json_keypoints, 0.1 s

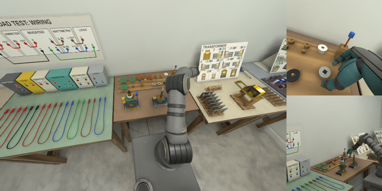R 589 -228 44, 14 37 -92, 93 -36 0, 28, tips 13 11 105, 13 67 105, 6 37 63. Base. Head -10 52. Camera 14 145 613, 61 -11 -79, -17 -99 0
{"arm": {"points": [571.9, -271.6, 154.3, 566.5, -218.9, 44.1, 611.1, -236.1, 44.1], "thumb": [12.6, 11.4, 104.8], "index": [12.6, 66.9, 105.3], "middle": [5.6, 36.8, 62.7]}, "base": [0.0, 0.0, 0.000], "head": [-0.173, 0.909]}

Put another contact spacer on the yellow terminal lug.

{"arm": {"points": [571.0, -270.2, 154.1, 565.6, -217.6, 43.7, 610.3, -234.9, 43.7], "thumb": [12.7, 11.3, 104.8], "index": [12.6, 66.4, 105.4], "middle": [5.6, 36.8, 62.9]}, "base": [-0.2, 0.0, 0.000]}
